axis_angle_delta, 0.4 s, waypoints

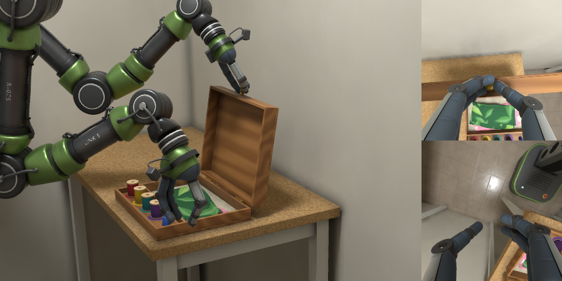R 313 -413 122, 0 0 -100, -42 91 0, 30, tips 0 -24 145, 12 23 146, -12 23 147. L 628 -106 304, 47 -1 -88, -17 -98 -8, 4, tips 0 11 145, 12 -4 145, -12 -15 147. Base. Camera -206 -1641 674, 42 87 -28, 90 -44 -4

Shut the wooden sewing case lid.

right position: 0.0 0.0 0.0; thumb: 0.0 0.0 0.0; index: 0.0 0.0 0.0; middle: 0.0 0.0 0.0
left position: -3.6 0.0 0.4; rotation: 0.05 -1.00 0.01 2.1; gripper: 0.0; thumb: 0.0 -0.6 -0.2; index: 0.0 0.1 -0.1; middle: 0.0 0.8 -0.3
base: 0.0 0.0 0.0
